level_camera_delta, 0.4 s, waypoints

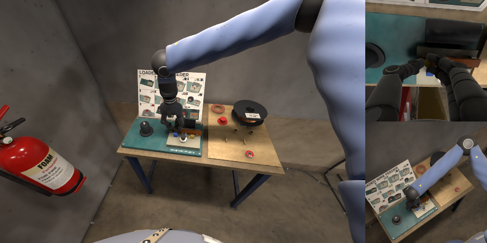R -49 543 498, 5 100 2, 99 -4 -14, 2, tips 0 -14 176, 15 10 177, -15 13 177. Camera 614, 0 71 71, 100 0 0

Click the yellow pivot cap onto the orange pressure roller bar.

R500506500500500500498t500508497i500495498m500493497
